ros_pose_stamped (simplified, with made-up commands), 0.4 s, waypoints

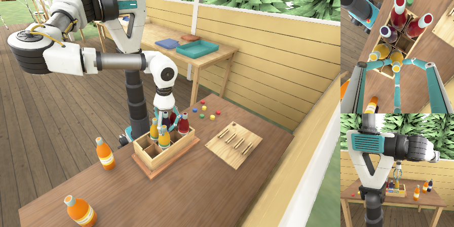R 520 -84 196, 0 0 -100, 99 13 0, 36, tips 0 -25 200, 21 12 200, -21 12 199. Base. Camera 937 -350 721, -62 44 -66, 57 82 2
pose: {position: {x: 0.5200, y: -0.0841, z: 0.1956}, orientation: {x: 0.659, y: 0.753, z: 0.001, w: 0.000}}
gripper: {position: 0.0363}
thumb: {thumb_x: 0.0000, thumb_y: -0.0251, thumb_z: 0.1996}
index: {index_x: 0.0210, index_y: 0.0119, index_z: 0.1996}
middle: {middle_x: -0.0210, middle_y: 0.0123, middle_z: 0.1993}
base: {forward: 0.0000, left: 0.0000, turn_left: 0.000}

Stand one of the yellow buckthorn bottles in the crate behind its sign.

pose: {position: {x: 0.5182, y: -0.0865, z: 0.2344}, orientation: {x: 0.659, y: 0.753, z: 0.001, w: 0.000}}
gripper: {position: 0.0366}
thumb: {thumb_x: 0.0000, thumb_y: -0.0250, thumb_z: 0.1997}
index: {index_x: 0.0213, index_y: 0.0120, index_z: 0.1997}
middle: {middle_x: -0.0211, middle_y: 0.0119, middle_z: 0.1994}
base: {forward: 0.0001, left: 0.0000, turn_left: 0.000}
